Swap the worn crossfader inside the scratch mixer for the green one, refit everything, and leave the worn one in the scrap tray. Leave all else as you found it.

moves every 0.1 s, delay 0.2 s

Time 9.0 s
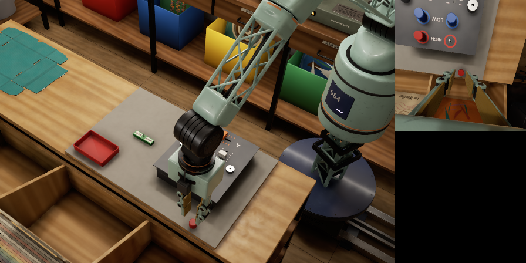C549 R505759414499600500582501443036e576606478

R484487546
R484495550
R484500550
R485501548
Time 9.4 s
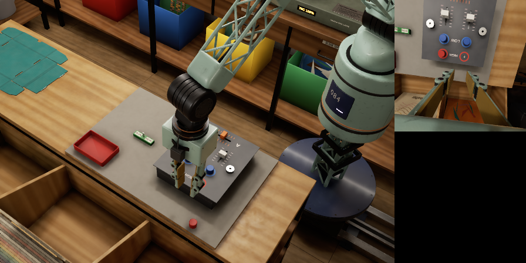C549 R500753432499600499582500443040e574597490

R488503537
R493506525
R497506512
hold
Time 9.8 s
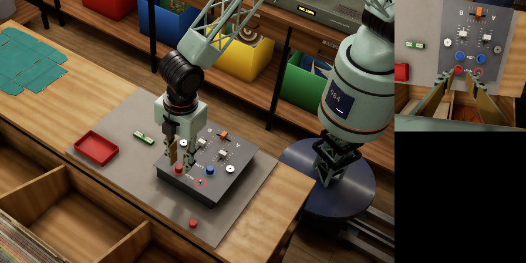C549 R495755449500600499582499443040e571594499

hold
hold
R500507500
R500514500
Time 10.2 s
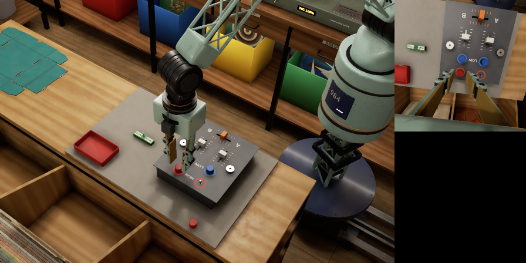C549 R495756449500600500582500443040e570595499

R499516499
R500512499
R500506500
hold
